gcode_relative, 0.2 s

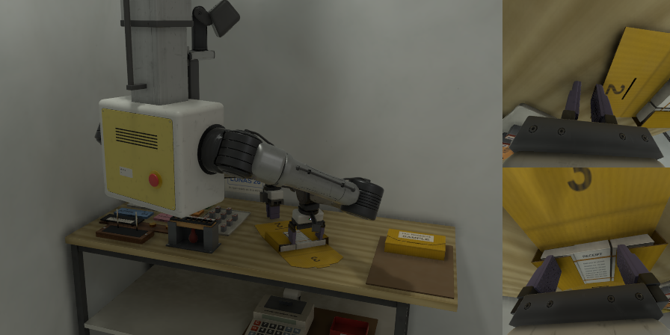R 504 -168 41, 10 12 -99, -83 55 -2, 92. L 634 55 30, -6 -9 -99, -54 -83 11, 20. Base. Camera -979 -1010 772, 78 57 -27, 59 -81 1

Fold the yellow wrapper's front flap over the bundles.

T1 G91 G1 X-0.4 Y-0.2 Z-4.5 A0.0 B0.0 C0.0 S92.4
T2 G91 G1 X-0.7 Y-2.5 Z-11.0 A1.4 B-1.1 C0.0 S22.0
